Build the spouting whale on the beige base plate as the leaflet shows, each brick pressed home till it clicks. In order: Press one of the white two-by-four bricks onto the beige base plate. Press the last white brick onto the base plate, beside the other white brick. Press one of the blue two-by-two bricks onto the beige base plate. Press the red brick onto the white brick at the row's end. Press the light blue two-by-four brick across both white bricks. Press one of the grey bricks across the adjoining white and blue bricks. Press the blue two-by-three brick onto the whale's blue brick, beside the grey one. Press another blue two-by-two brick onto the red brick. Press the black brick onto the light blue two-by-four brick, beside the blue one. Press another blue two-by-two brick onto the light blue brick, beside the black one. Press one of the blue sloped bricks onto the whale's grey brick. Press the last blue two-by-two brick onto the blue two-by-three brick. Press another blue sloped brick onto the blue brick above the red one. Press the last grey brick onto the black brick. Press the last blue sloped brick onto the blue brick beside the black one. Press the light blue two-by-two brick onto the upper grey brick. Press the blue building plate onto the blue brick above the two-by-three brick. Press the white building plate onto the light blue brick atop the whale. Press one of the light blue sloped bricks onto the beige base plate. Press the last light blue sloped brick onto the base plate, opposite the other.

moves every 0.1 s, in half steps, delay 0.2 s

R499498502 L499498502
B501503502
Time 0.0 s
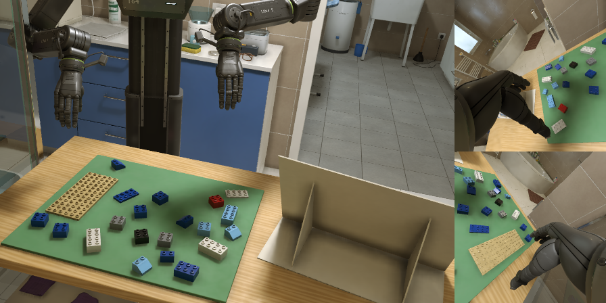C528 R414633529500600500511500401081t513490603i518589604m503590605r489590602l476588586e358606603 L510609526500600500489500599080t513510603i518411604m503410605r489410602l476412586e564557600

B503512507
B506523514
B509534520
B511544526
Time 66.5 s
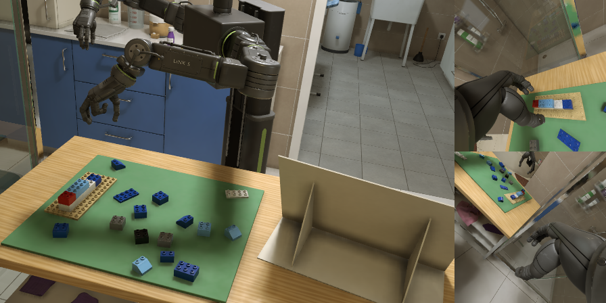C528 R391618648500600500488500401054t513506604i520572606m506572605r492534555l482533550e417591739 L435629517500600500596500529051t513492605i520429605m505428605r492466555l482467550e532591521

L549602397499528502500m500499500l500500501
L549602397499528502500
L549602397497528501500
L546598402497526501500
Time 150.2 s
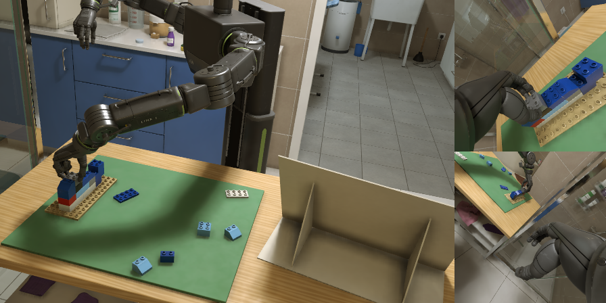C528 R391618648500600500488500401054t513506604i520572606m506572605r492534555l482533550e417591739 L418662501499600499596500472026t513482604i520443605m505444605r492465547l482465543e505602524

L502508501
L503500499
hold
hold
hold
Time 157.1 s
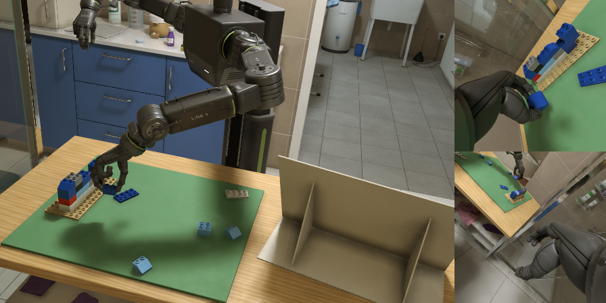C528 R391618648500600500488500401054t513506604i520572606m506572605r492534555l482533550e417591739 L443658489496597475599500485026t512482604i520443605m505443605r492465548l482466544e535596521

L412490579499514502500e424488505
L429512565501512503500e430498505
L454532542
L478540522
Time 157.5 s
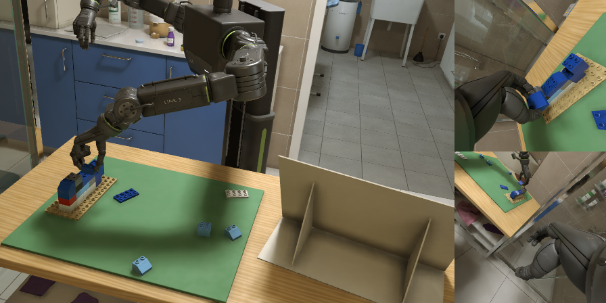C528 R391618648500600500488500401054t513506604i520572606m506572605r492534555l482533550e417591739 L427653503494597475597499476026t512482604i520443605m505443605r491464547l482465543e523593521

L493532510500502500500
hold
Lt503475492
hold
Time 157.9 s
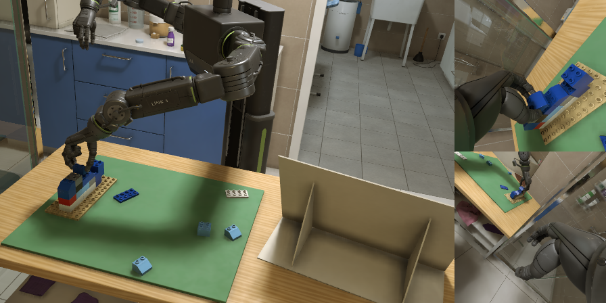C528 R391618648500600500488500401054t513506604i520572606m506572605r492534555l482533550e417591739 L421659508493597475596500473026t512482604i520443605m505443605r491464547l482465543e516594521

hold
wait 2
L504498500
hold
hold
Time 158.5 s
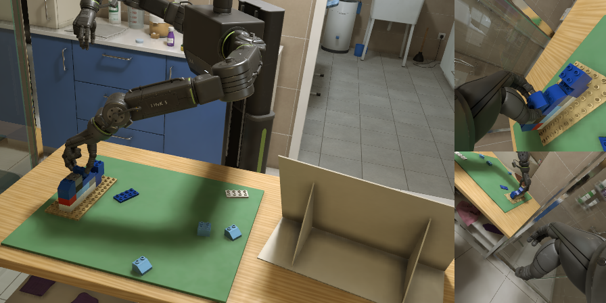C528 R391618648500600500488500401054t513506604i520572606m506572605r492534555l482533550e417591739 L421660508493597475596500473026t513481604i521443605m505443605r491464547l482465543e516594522

hold
L502500501
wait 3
L499500497502498501500
L495502493
L495504493
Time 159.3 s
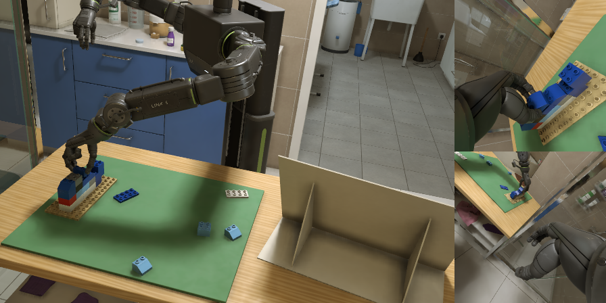C528 R391618648500600500488500401054t513506604i520572606m506572605r492534555l482533550e417591739 L421660508493597475596500473026t513481604i521443605m505443605r491464547l482465543e516595521

L497506496
L500508500i498513496
L502508501
L502512501
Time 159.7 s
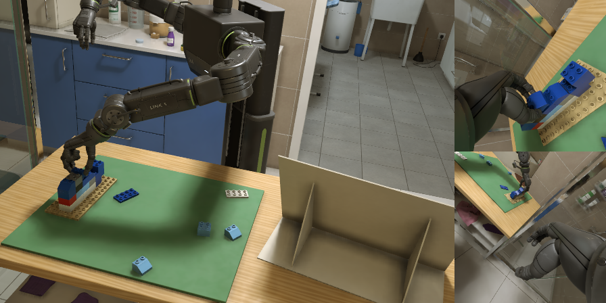C528 R391618648500600500488500401054t513506604i520572606m506572605r492534555l482533550e417591739 L420660507493597476597500474026t513481604i521443605m505443605r491464547l482465543e515595522

L502516501
L502520501
L502524501500500500500
hold
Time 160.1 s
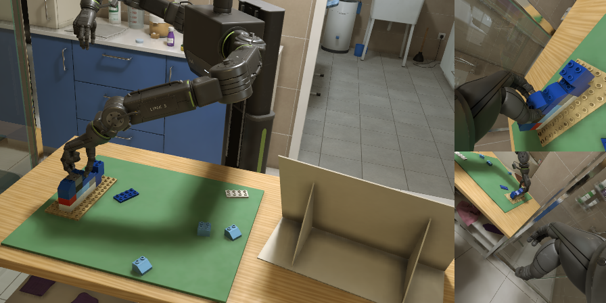C528 R391618648500600500488500401054t513506604i520572606m506572605r492534555l482533550e417591739 L420662507493597476597501474026t513481604i520443605m505443605r491464547l482465543e515596522

hold
L503508499
L503500499
hold
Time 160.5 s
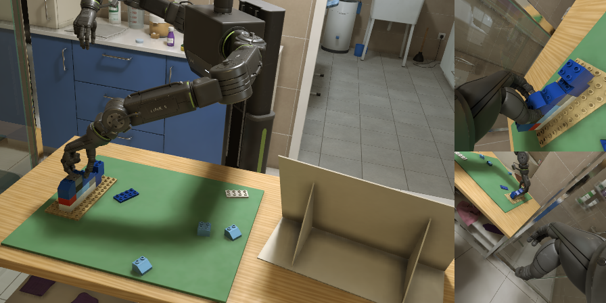C528 R391618648500600500488500401054t513506604i520572606m506572605r492534555l482533550e417591739 L420663507492597476597501474026t512482604i520444605m505443605r491464547l482465543e515597522

L503500499
hold
hold
L502500501t503481495i499509498m500508498
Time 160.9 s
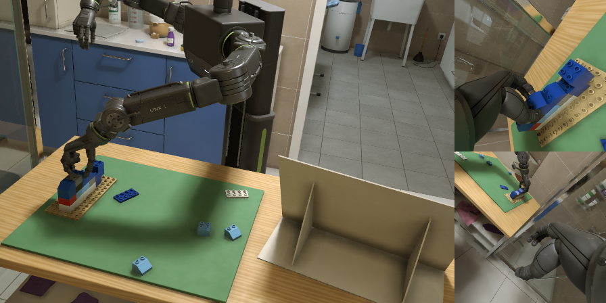C528 R391618648500600500488500401054t513506604i520572606m506572605r492534555l482533550e417591739 L420662507493597476597501474026t513482604i520443605m505443605r491464547l482465543e515597522

Lt501493499i499503499m500503499
L502498501t500501500i500499500m500499500
Lt500501500i500499500
Lt500502500i500498500m500498500
L503492499t500502500i500498500m500498500
L507470499502494501500t500505500i500494500m500494500r500501501l500501501
L515448496502486501500t500509500i500489500m500489500r500502503l500500502
L549446487504468500500t500508500i500489500m500489500r500501505l500502504
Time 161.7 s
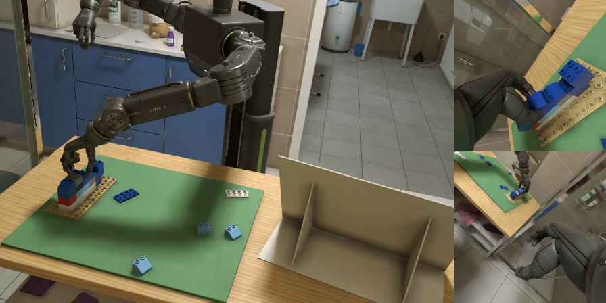C528 R391618648500600500488500401054t513506604i520572606m506572605r492534555l482533550e417591739 L420662507493597476597500474032t513485605i520441605m505440605r491464547l482465543e515596522

L586460476507448499500l500501502e576470495
L615482466509434500500r500500502l501501504e597480497
L631498461511426501500r500500502
L636510461511424501500l501501503
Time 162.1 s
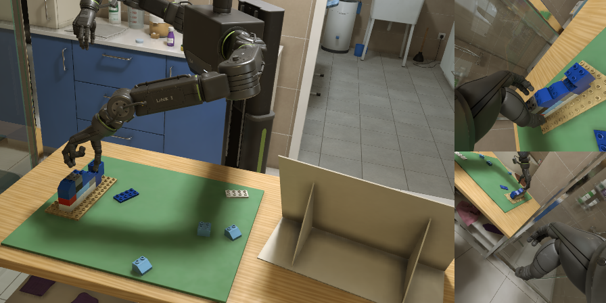C528 R391618648500600500488500401054t513506604i520572606m506572605r492534555l482533550e417591739 L426655505496597477599501488051t513493605i520429605m505429605r491466551l481467546e522592521

L637514459511422501500r500500502l500500501
L637514459510422503500r500500502l500500501
L638514457509422504500
L639514458509422504500
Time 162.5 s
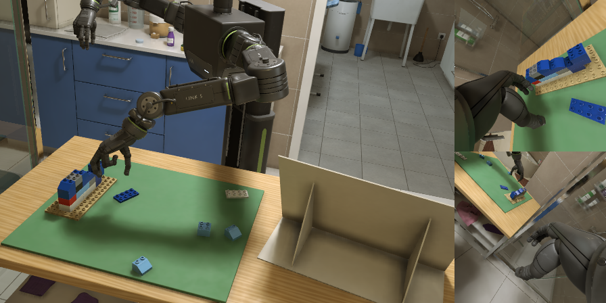C528 R391618648500600500488500401054t513506604i520572606m506572605r492534555l482533550e417591739 L447656499504598483596501528053t513494604i520428605m505428605r491466554l482467549e540593522

L642516457509420504500
L642516457508420506500
L642516457508422506500
L641516459507422508500e578534546
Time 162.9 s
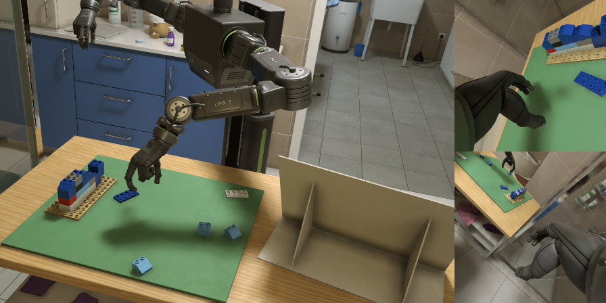C528 R391618648500600500488500401054t513506604i520572606m506572605r492534555l482533550e417591739 L469658492506599491576501565053t513494604i520428605m505428605r491466555l482467550e556598526

L640520461505422507500
L629530466504426509500
L611540470503434508500
L582546478502446505500
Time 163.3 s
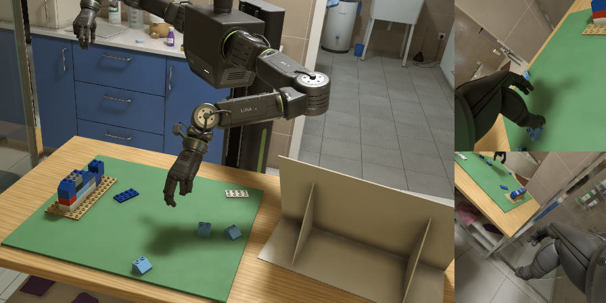C528 R391618648500600500488500401054t513506604i520572606m506572605r492534555l482533550e417591739 L488660486504600497546500589053t513494604i520428605m505428605r491466555l482467550e570604533

L552546486501460503500
L528532494499474502500
L513518497
L506506501
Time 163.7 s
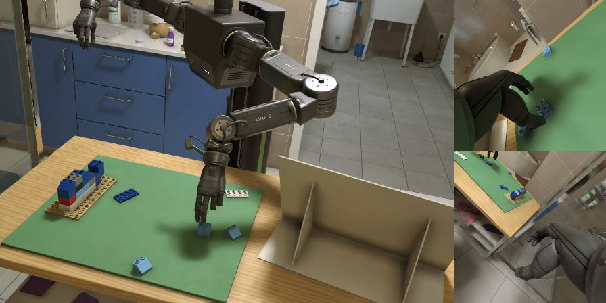C528 R391618648500600500488500401054t513506604i520572606m506572605r492534555l482533550e417591739 L505667481500600500511500599053t513494604i520428605m505428605r491466555l482467550e575606536

hold
hold
hold
L497510501t500497500i500503500m500503500
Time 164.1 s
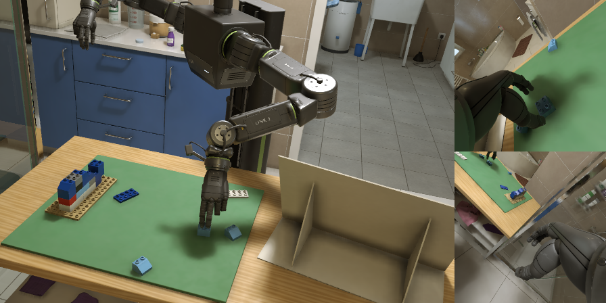C528 R391618648500600500488500401054t513506604i520572606m506572605r492534555l482533550e417591739 L506670480500600500505500600053t513494604i520428605m505428605r491466555l482467550e574606536

L495524502500502500500t500495500i500505500m500505500
L496540500t500495500i500505500m500505500e479486483
L497546501t500495500i500505500m500505500e478484482
L499536502t500496500i500505500m500505500
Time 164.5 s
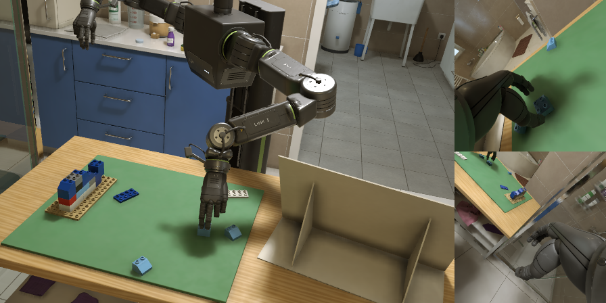C528 R391618648500600500488500401054t513506604i520572606m506572605r492534555l482533550e417591739 L506672481500600500505500600046t513491605i520432605m505432605r491466555l482467550e574605536

Lt500496500i500505500m500505500
Lt500496500i500505500m500505500
Lt500496500i500505500m500505500
Lt500496500i500505500m500505500
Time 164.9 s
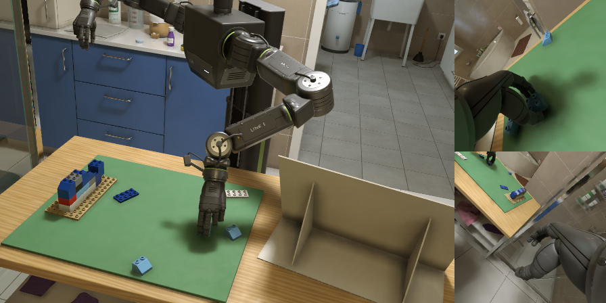C528 R391618648500600500488500401054t513506604i520572606m506572605r492534555l482533550e417591739 L506678480500600500506500600037t513487605i520437605m505437605r491466555l482467550e571603534

Lt500496500i500505500m500505500
Lt500499500i500501500m500501500
Lt500491498i499504499m500504498
L502496501t501481496i499508498m500508497r500500498l501500498
L502494501t502475493i498512497m499511496
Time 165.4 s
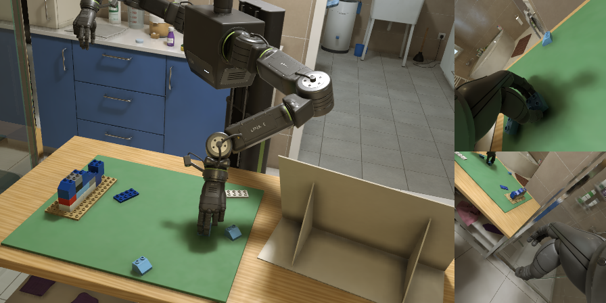C528 R391618648500600500488500401054t513506604i520572606m506572605r492534555l482533550e417591739 L506678480500600500506500600029t513484605i520442606m505442606r491466555l482467550e571603533

Lr500500498
L499492502500502500500t502476492i498514496m499513495r500500498l501500498
L492474503500510500500r500500498
L479452507500520500500m500512496r500500498l500500498
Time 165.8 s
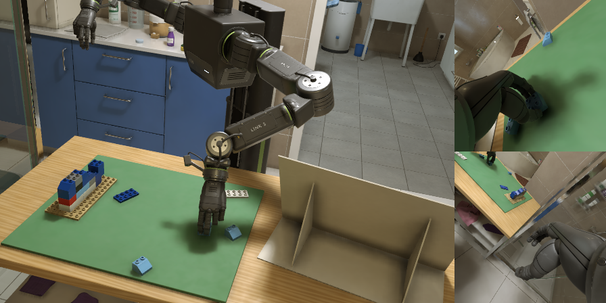C528 R391618648500600500488500401054t513506604i520572606m506572605r492534555l482533550e417591739 L506677480500600500506500600026t513482604i520443606m505443605r491466553l482467548e571603534

L446442513500538500500
L413442522500556500500i499513496r500500498l500500498
L386450526500570500500
L371458530500576500500
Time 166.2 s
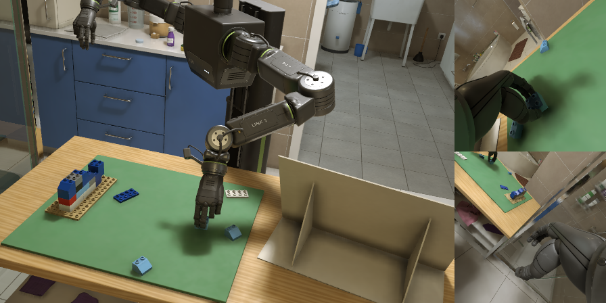C528 R391618648500600500488500401054t513506604i520572606m506572605r492534555l482533550e417591739 L502672481500600500515500599026t513482604i520443606m505443605r491466551l482467546e572603534

L366462531500578500500r500499498l500499499
L366464531500578500500
L366464531501578503500
L365464533501578503500e411478464
